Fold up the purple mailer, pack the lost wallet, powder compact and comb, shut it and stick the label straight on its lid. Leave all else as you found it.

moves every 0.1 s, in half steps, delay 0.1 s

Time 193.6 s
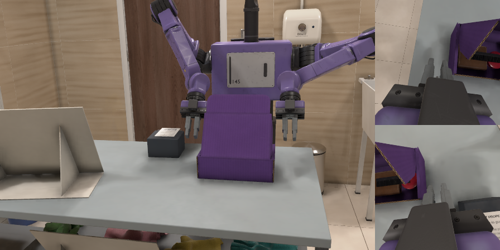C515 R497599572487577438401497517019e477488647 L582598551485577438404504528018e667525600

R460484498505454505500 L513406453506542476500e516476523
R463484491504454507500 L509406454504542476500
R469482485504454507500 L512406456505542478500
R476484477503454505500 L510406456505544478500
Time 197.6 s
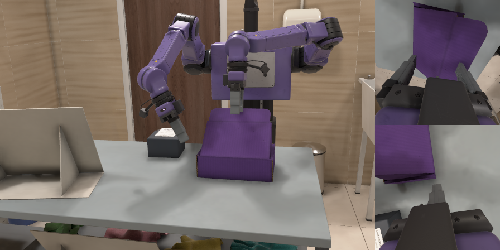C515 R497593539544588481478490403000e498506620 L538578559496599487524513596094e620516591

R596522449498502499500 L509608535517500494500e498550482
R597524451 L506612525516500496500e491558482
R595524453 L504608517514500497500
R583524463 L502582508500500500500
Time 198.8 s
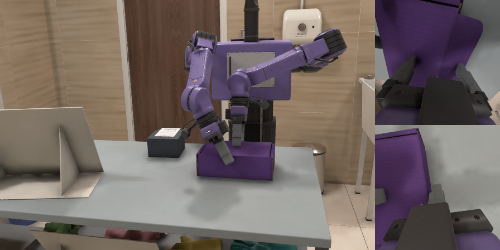C515 R528608526544588480477489403000e514523612 L539607565493596472522529593094e622525587

L501502506507502496500
L502498510521500493500
L503494514529500493500
L506490523531500492500
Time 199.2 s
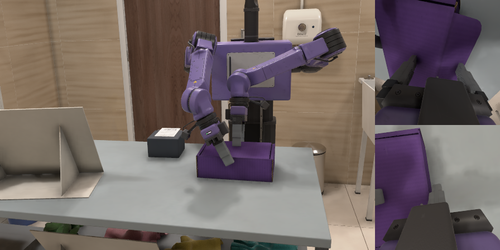C515 R528608526544587480477489403000e514523612 L540607566494597475523525594094e621525588

L508486533531500492500
L509490535516500496500e508498500
L507494529496500501500e511492501
L506498523481500505500
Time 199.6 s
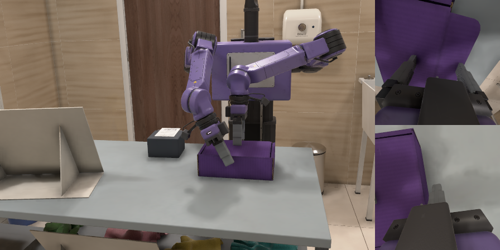C515 R528608526544587480477489403000e514523612 L541605570497599490524511597094e621525587

L505498519477500506500
L503500514483500504500
hold
hold
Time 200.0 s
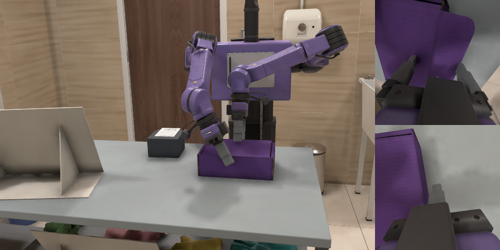C515 R528608526544587480477489403000e514523612 L542605573494597478523523595094e623522588

L500500500
hold
hold
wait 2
R502498500
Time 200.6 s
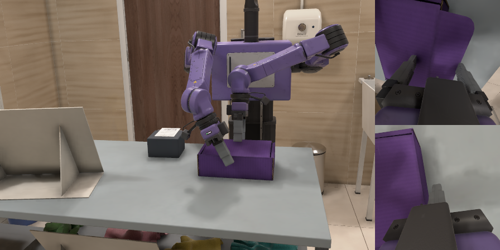C515 R528608526544587480477489403000e514523612 L542605573495597478523523594094e623522588

hold
hold
hold
R501500510 L503500512
R501502520502502501500 L505500519498500500500
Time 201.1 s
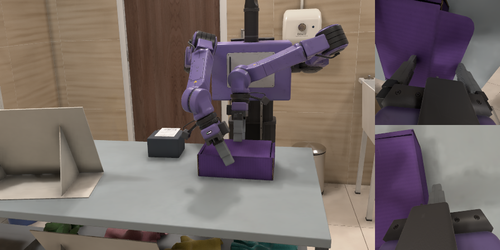C515 R528608526544588480477489403000e514523612 L542605573495597478523523594094e623522588

R503502530 L505506519490500502500
R504500532 L501512510481500505500
R504498524 L497514495483500504500
R503500512 L496510484488500503500
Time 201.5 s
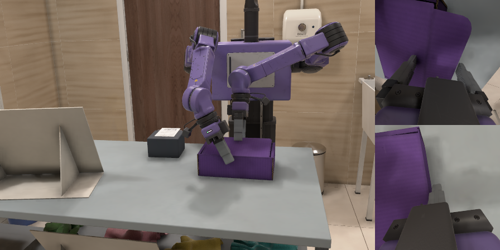C515 R529608530543588480476490403000e515519614 L542606576493595471523530593094e623520589

L495504479488500503500e500504498
L495500479481500505500e498500500
L496498483473500507500
L496494483469500508500
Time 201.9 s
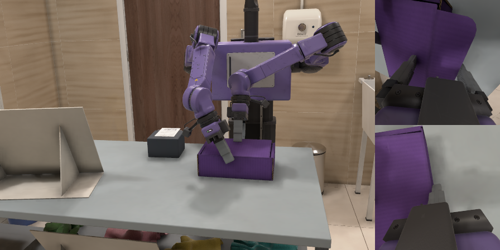C515 R529608531543588480476490403000e516518614 L541607573491592463522538590094e622520589

L494486475473500507500
L491476463479500505500
L491466457494500501500
L491462455508498498500
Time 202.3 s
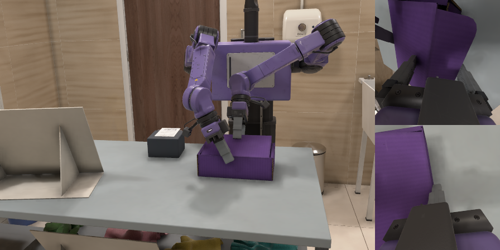C515 R529608531543588479476489404000e516518614 L540604570488586451521551583094e621518590

L491464455521498495500
L491472455529498493500
L490488453527500493500e501530487
L489504449520500497497
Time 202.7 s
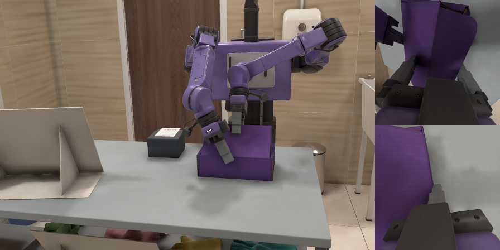C515 R529608530542588479475489404000e516518614 L539597564490591459522542588094e622517591

L491514455506500500500
L493520463498500500490
L495518481502500500500
L501528496519500495490
